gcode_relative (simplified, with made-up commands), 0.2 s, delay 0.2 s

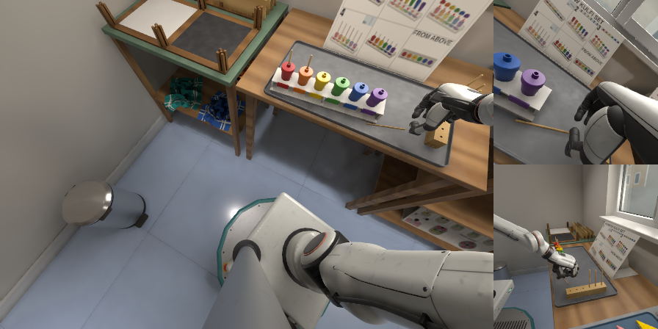R 599 -14 49, 6 2 -100, 98 19 6, 6, tips 24 47 154, 25 87 157, 9 62 106, -14 57 94, -30 55 85. Base. Camera -15 192 550, 28 23 -93, 63 -78 0

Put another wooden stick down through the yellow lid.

G91 G1 X0.9 Y-0.2 Z-2.1 A-0.4 B0.9 C4.7 S5.6
